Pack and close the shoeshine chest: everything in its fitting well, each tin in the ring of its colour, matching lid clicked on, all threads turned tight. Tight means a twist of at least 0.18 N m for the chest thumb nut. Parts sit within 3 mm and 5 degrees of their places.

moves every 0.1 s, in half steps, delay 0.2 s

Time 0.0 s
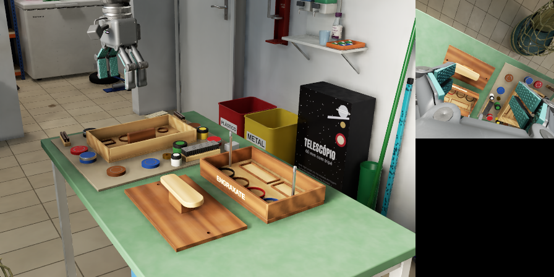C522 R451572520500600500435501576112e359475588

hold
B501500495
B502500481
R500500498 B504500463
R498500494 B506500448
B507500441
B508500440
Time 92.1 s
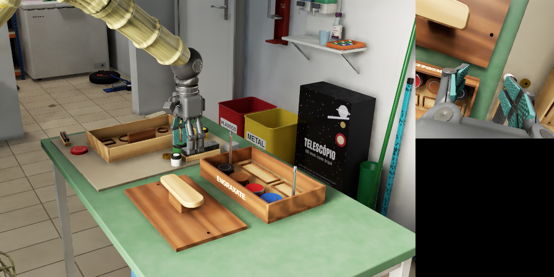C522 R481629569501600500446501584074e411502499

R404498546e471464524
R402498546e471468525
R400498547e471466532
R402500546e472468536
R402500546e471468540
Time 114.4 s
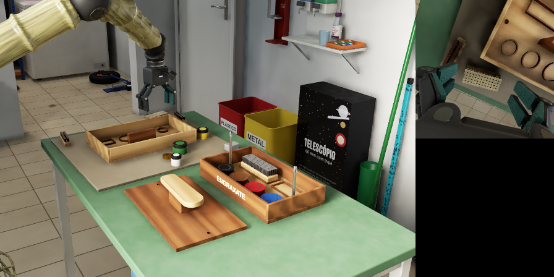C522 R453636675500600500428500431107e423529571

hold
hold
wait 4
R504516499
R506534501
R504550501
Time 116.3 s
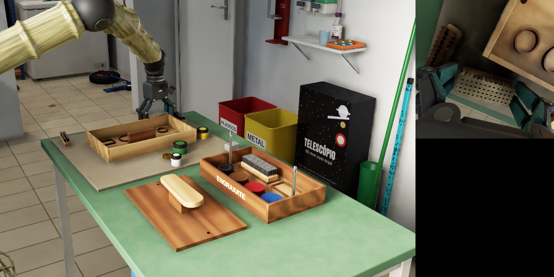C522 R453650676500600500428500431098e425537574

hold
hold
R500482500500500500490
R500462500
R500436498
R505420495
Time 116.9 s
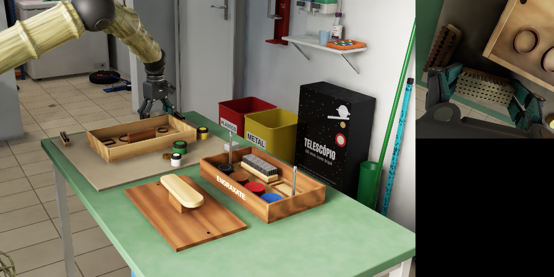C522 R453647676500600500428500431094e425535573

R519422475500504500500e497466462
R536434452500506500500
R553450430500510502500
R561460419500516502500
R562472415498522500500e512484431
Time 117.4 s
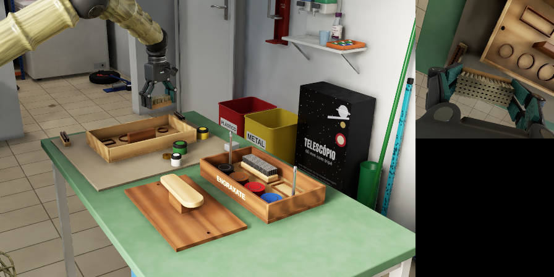C522 R461627666500600501425501434094e424525561

R564476415498526499500
R566482414498530500500
R564484415500534500500
R564484415500536498500e503490444
R562484417500536498500e503494446
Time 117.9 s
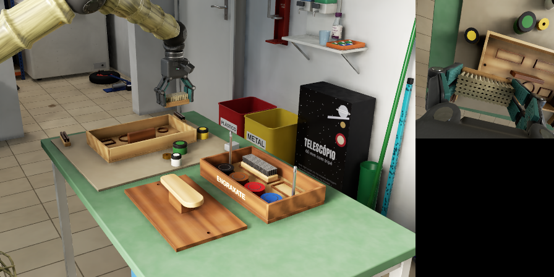C522 R476622645499600500412500453094e426521543

R562488417498538500500e503496452
R561488419498538500500e502496456
R560488418500538498500e502498456
R562490415500536498500
R562490417500536500500
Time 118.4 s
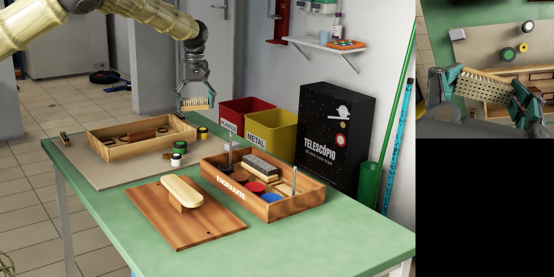C522 R495618620500600500400500491094e427520529

R563490419498538500500
R562492417498538499500e505506468
R561492419500536498500e507510468
R562494417500536498500e506512472
R562496417498536500500e505514476
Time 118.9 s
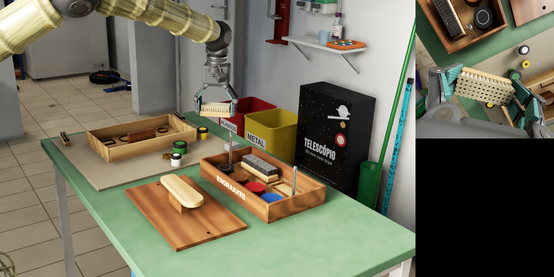C522 R511616599500600500403500523094e428521520

R560494417498538500500e507516478
R561496419500538498500
R562498417500538498500
R562500417498536499500
R562502417500536498500
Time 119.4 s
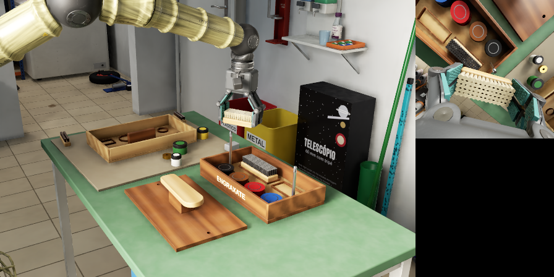C522 R530615573499600501419499559094e430526514

R564506417500534498500e518540489
R564510417500528500500e523550492
R562518417498524500500e524556498
R561532421498520499500
R553546430500516498500
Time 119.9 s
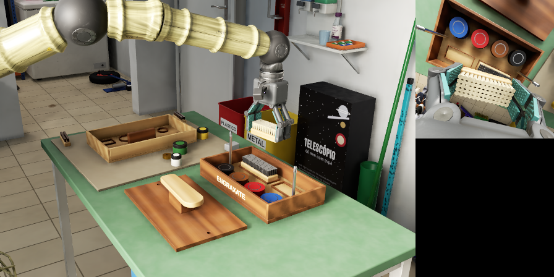C522 R546617552499600501438499578094e436539512

R537558450500510498500
R522564472
R508550490498502499500
R502532500
R499514502
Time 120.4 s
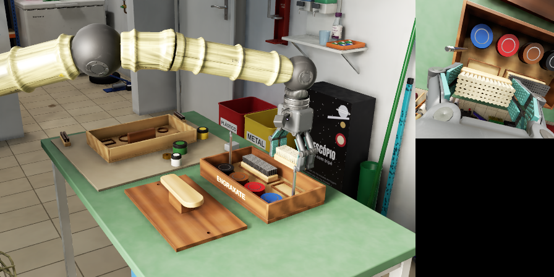C522 R557632537499600500447499585094e441554513

hold
R498498500
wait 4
R499496502
hold
hold
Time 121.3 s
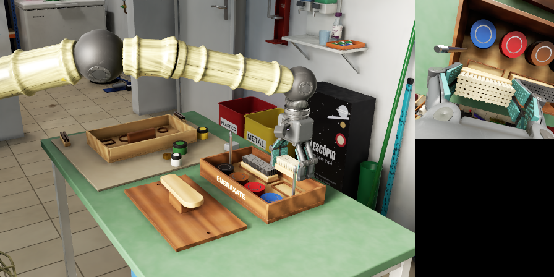C522 R557635537500600500447500585094e441554514

hold
R498512500
R498526499
R498542499
R498548499
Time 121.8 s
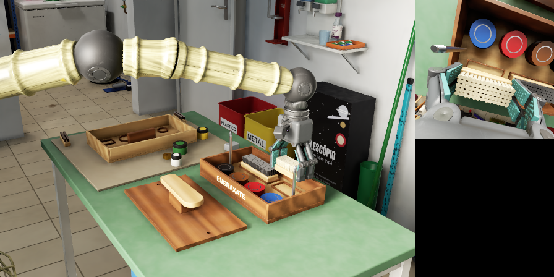C522 R557638537500600500447500585094e441555513

R496544501
R498530500
R498518500
R499512502
R499508502
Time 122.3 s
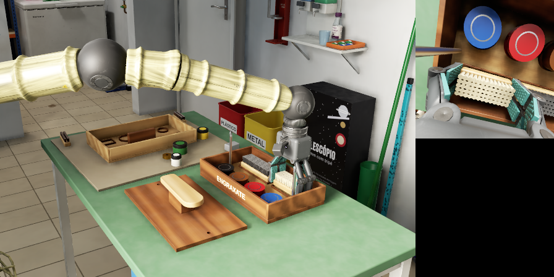C522 R556648537500600500447500585094e442560513

hold
hold
R500500500500500500510
R500500500500500500507
hold
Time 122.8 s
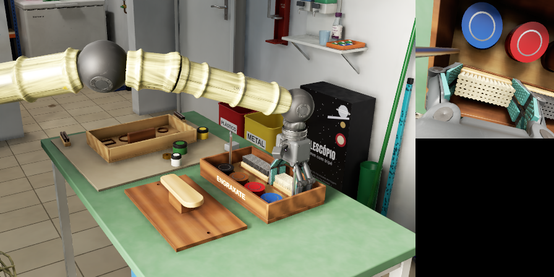C522 R556649537500600500447499585095e442561513

R499498502
hold
hold
hold
R498482500
R498462500
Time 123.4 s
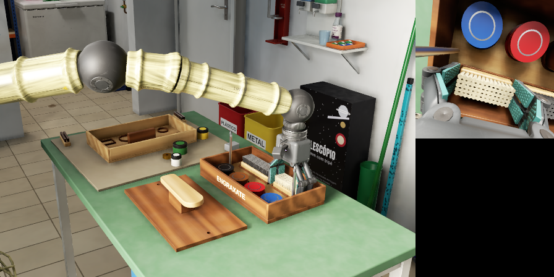C522 R556649537500600500447500585101e443561513

R498436500e491474490
R497418503
R493406506
R486400512500500500460
R471402524500500500460
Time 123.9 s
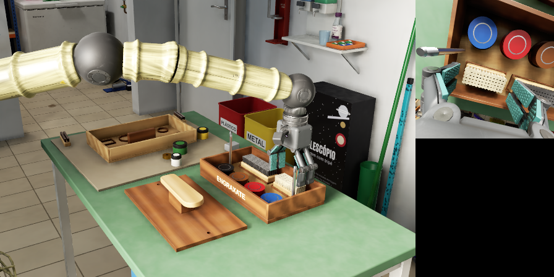C522 R556632537500600500447500585101e440552512

R453414536498500500460
R436438550498500500460
R426460561500498500474e464426478
R421478564e464434480
R419488565e469442489
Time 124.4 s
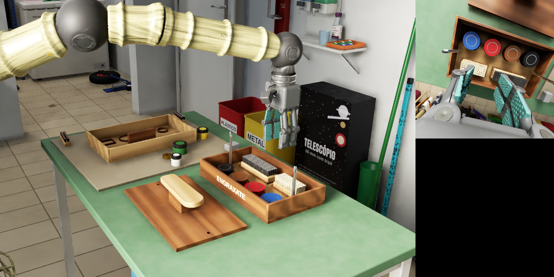C522 R542612549501600500447500585036e431530508

R418498567e470448495
R418504569e473456500
R418508567500498502500e477460506
R419512565e478464510
R419514567e481468513
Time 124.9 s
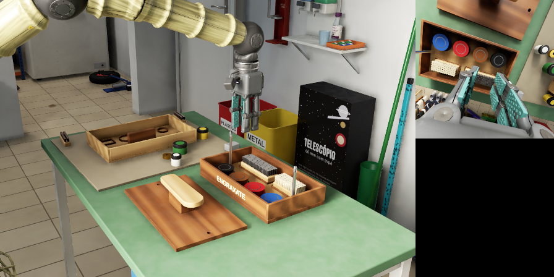C522 R522611565501600500446500584036e423516507

R419516567e482472519
R419516567500498502500e483472523
R419518567e484474527
R419518567500498500500e485474530
R421520564e485478532
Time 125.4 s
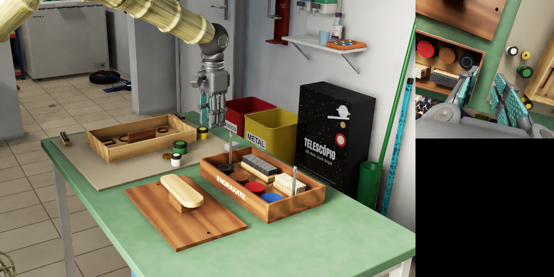C522 R498616585500600500445500584036e417507513

R419520567e486480536
R421520566e487482540
R421520564e486482543
R421522564500498500500e485484547
R421522564
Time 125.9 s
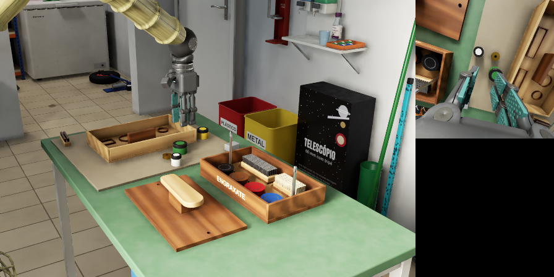C522 R478621602500600500445500583036e413501523

R421522564
R421522564
R425522563e488492552
R433520555
R445518544
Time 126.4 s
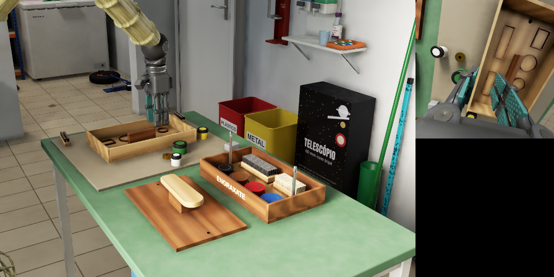C522 R457628620501600500444501583036e408497539

R460510532
R474506521
R488504509
hold
R500500500
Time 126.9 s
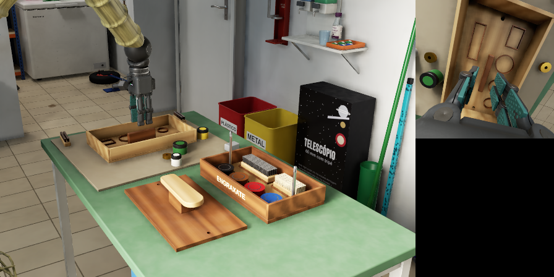C522 R445631629500600500444500583036e405495547

hold
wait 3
R502500500
hold
hold
hold
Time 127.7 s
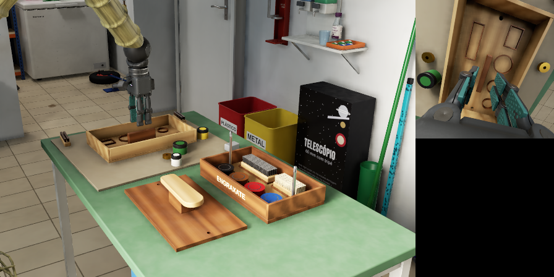C522 R445631629500600500444500583036e406496547

R498512499
R500526498
R500540498
R500546500500502500500
R500546500e516524517
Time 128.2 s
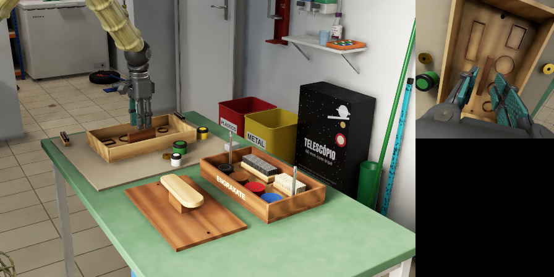C522 R445638629500600500444500583036e407498549

R500538500
R500526500
R500516500
hold
R500502500
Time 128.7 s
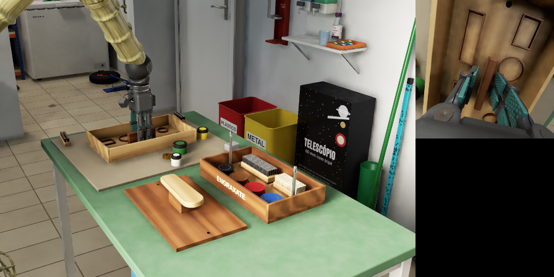C522 R445646629500600500445500583036e410502553

R500502500500500500464
hold
hold
hold
hold
hold
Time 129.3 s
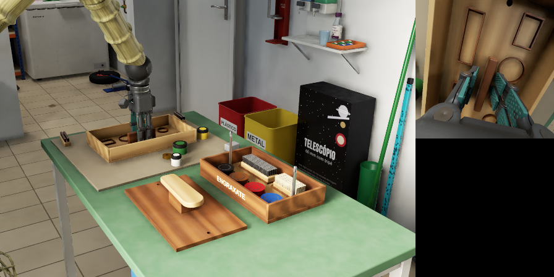C522 R445646629500600501444500583035e410502552

hold
hold
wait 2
R500484500
R502464500
R507434494500496500500
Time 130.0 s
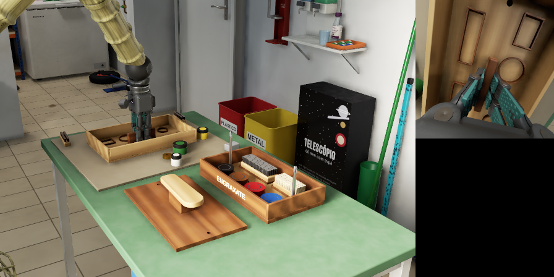C522 R445644629500600500444500583014e410502552

R515414486500492500500e487472446
R534412471500484500500e497480429
R551422455500478500500e507492420
R562440444500472500500
R568454440500466500500
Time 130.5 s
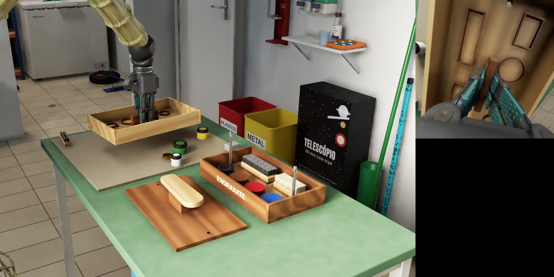C522 R452625622500600500435500576014e408496537

R566468443500464500500
R565474445500464500500
R563480444500464500500e524532437
R564480443500464500500e524534439
R564484443500464500500e522532445
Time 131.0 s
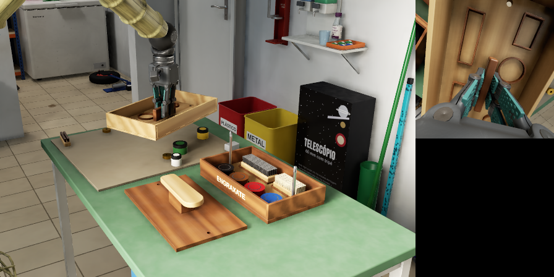C522 R471616606500600500413500549014e414502517

R564484443500464500500e518530448
R564484443500464500500e515532453
R564486443500464500500e514532457
R566488443500464498500e515532459
R565488445500464498500
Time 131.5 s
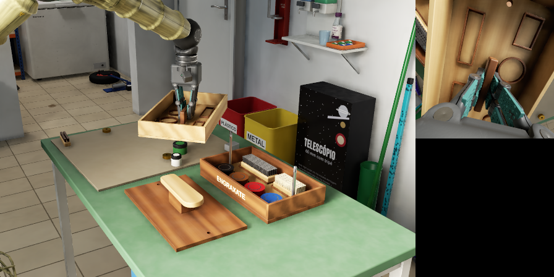C522 R491613588500600500401500511014e419512502

R563488444500464500500
R564488443502464500500
R564490443502464500500
R564490443500464500500e515536478
R570490442500464498500e516538482
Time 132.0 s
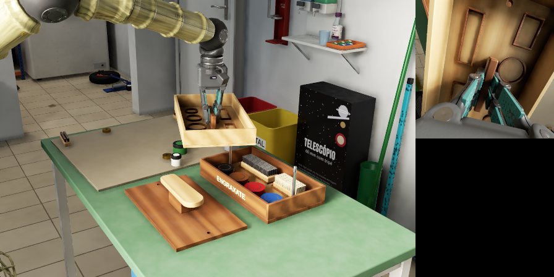C522 R509610572500600501403500475014e423521494

R573492437500466498500e517538486
R576494432500472498500
R577498434500478500500
R568504440500484500500
R555508454500492498500
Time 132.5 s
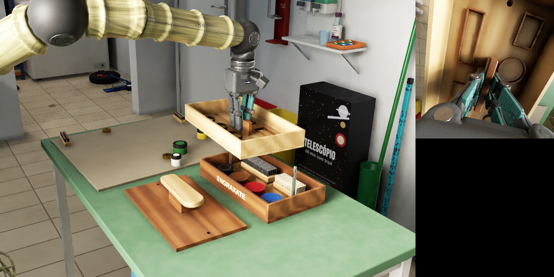C522 R528610555500600501413500451014e428532491

R534512471
R516516488500500498500
R503510497
R498500500
hold
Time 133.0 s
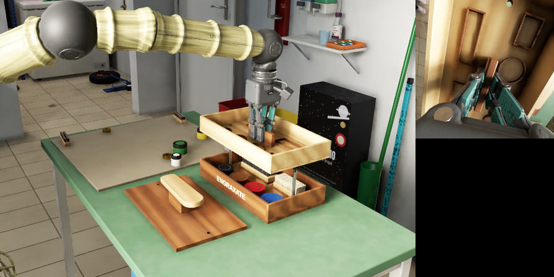C522 R537614547501600501415501447014e431537492

hold
hold
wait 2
R497494503
hold
hold
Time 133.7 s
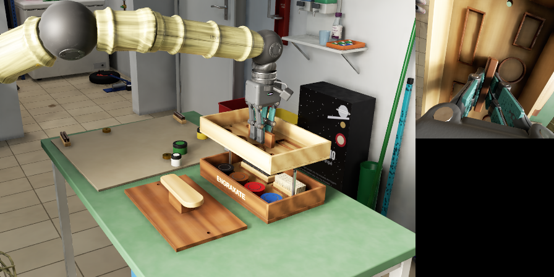C522 R537614548501600501415501447014e431537492

hold
R499498502
R501502504499500496500
R501504504
R499506502
R498506500
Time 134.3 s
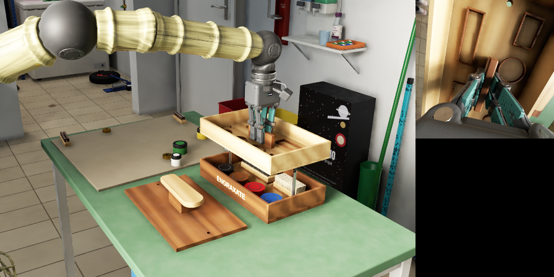C522 R537615548502600500415502447014e431537492

R498508500
R498506500e503510495
R498508500
R498506500
R499506502
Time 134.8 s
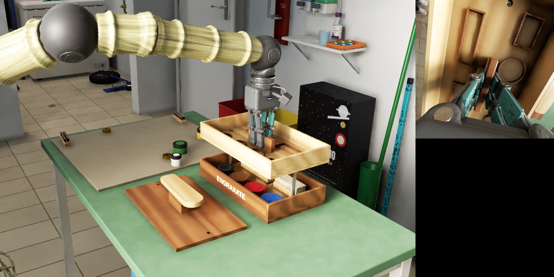C522 R537619548502600500415502447014e432539492

R499506502
R499506502
R498506500
R498506500
R498506500
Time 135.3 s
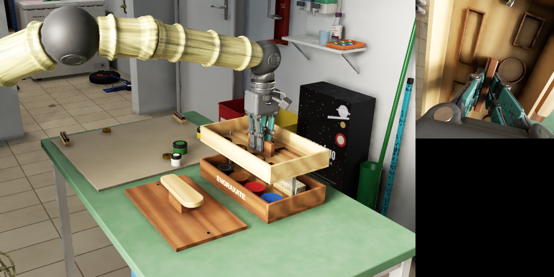C522 R537621548502600501415502448014e432540491

hold
hold
hold
R499510502
R499524502
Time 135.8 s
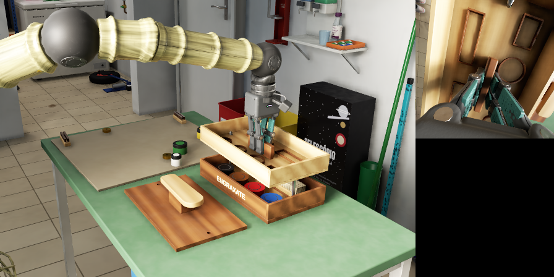C522 R537622548502600502415502448014e432540491

R500536502
R500532502
R498530500
R498528500
R500522500
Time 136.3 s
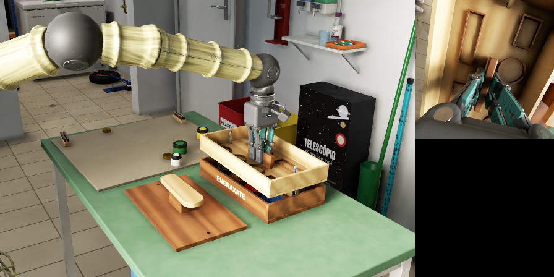C522 R537632548502600500415502447014e434543492

R500512500
hold
R498502500
hold
hold
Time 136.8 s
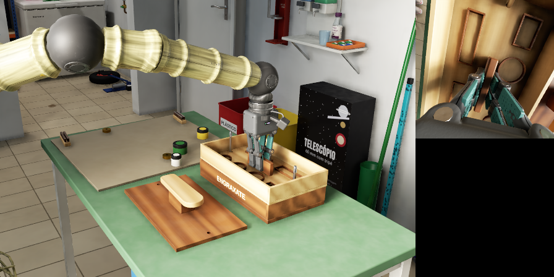C522 R537635548503600499415502447014e434544493

R498496500500500500500
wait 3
R500498502500500500510
hold
R498498500
hold
hold
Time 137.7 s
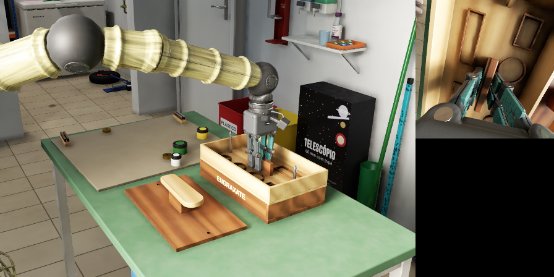C522 R537635548503600499415502447024e434544493

hold
R499482502502500501500
R498464500
R498442500
R495430505
